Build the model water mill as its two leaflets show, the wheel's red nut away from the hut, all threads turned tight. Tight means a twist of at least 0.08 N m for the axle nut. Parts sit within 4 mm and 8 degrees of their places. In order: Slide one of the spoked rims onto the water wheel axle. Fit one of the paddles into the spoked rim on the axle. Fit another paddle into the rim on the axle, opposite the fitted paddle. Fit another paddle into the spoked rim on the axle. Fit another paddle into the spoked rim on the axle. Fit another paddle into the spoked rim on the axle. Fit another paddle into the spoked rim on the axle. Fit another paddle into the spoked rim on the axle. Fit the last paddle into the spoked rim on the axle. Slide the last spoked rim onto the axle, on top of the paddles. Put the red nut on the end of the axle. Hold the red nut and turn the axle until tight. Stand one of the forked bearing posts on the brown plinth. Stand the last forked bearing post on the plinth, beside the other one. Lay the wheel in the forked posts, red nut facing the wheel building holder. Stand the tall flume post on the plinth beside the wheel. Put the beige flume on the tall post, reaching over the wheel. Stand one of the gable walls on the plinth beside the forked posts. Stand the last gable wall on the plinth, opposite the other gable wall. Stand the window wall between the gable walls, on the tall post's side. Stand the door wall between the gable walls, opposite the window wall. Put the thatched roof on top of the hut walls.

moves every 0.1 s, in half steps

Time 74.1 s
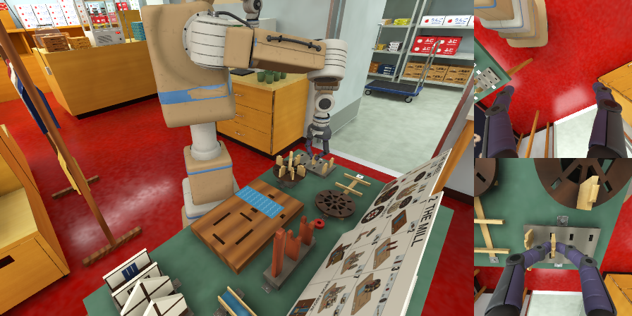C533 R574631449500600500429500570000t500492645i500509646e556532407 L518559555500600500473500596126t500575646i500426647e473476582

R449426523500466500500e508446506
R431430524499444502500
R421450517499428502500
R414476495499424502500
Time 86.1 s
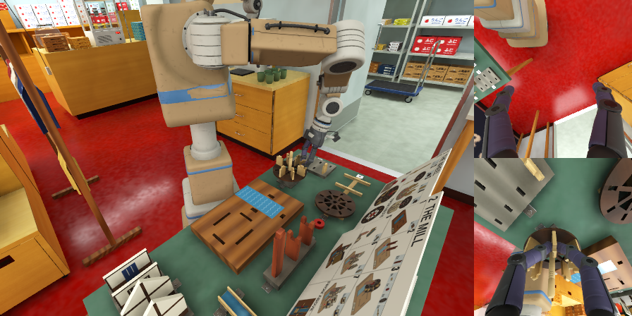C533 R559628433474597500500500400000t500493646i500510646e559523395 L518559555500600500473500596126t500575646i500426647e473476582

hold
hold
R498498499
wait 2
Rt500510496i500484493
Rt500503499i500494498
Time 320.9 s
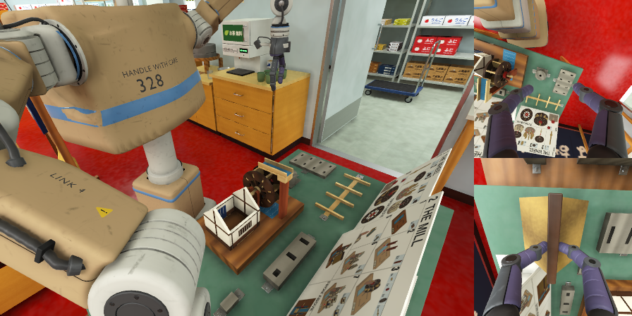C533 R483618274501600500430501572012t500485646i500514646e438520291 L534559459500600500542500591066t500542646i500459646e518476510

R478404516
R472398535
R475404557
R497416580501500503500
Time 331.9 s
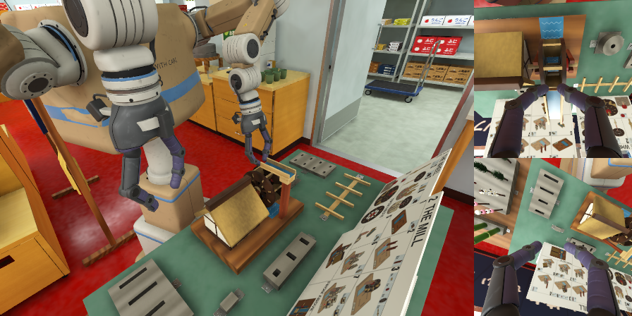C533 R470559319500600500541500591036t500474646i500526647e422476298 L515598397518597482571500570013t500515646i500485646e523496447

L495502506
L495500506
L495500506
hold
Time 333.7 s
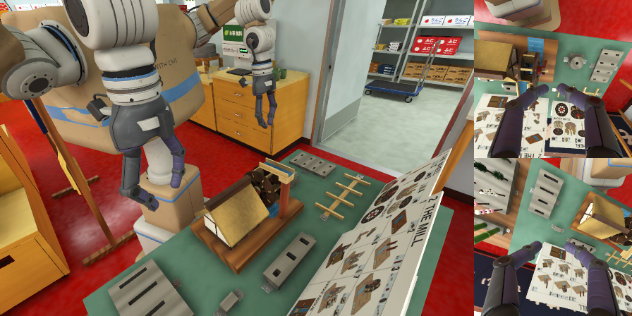C533 R470559319500600500541500591036t500474646i500526647e422476298 L523577422510599491557502582013t500515646i500485646e526482472

L533452613512474515500e494476601
L532452614513478514500e486478599
L532450614511482510500e480482598
L530450611507486508500e475488595
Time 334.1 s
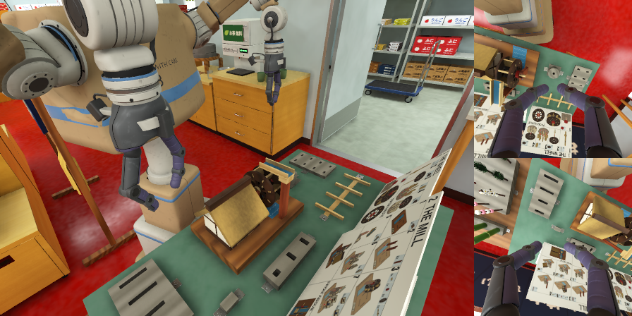C533 R470559319500600500541500591036t500474646i500526647e422476297 L530567445502600498544501590013t500515646i500485646e524477494

L526450604505490507500
L520458583
L513466561
L507480533
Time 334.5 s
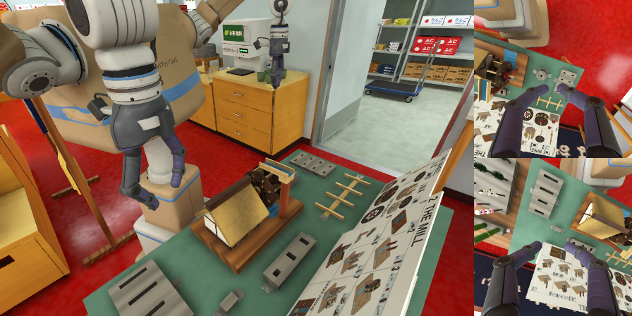C533 R470559320500600500541500591036t500474646i500526647e422476297 L534559460500600499542501591013t500515646i500485646e518477510

hold
hold
hold
L497496501
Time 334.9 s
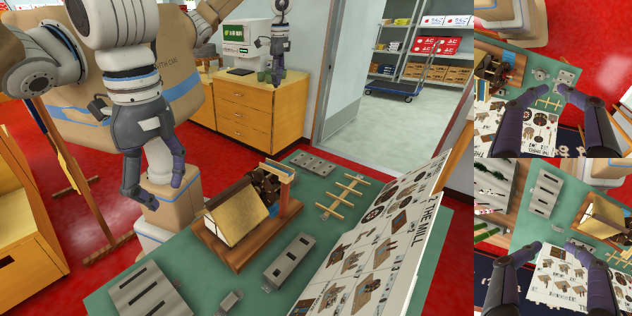C533 R470559319500600500541500591036t500474646i500526647e422476298 L534559461500600500541500591013t500515646i500485646e518476511

hold
hold
hold
hold
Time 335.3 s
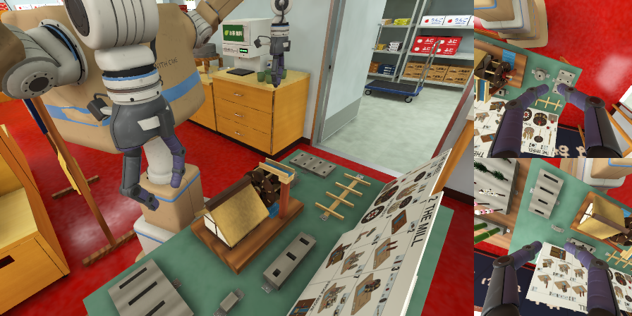C533 R470559319500600500541500591036t500474646i500526647e422476298 L534559461500600500542500591013t500515646i500485646e518476511

hold
hold
hold
hold
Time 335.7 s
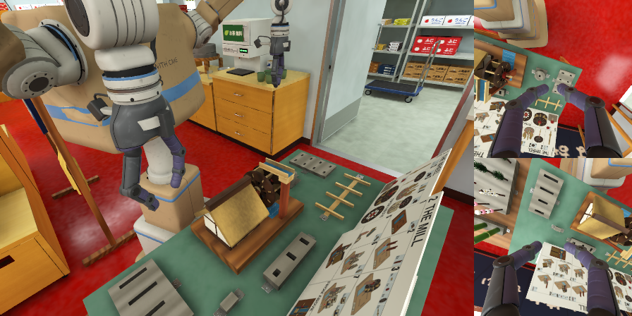C533 R470559319500600500541500591036t500474646i500526647e422476298 L534559461500600500542500591013t500515646i500485646e518476511

hold
L497498501
done
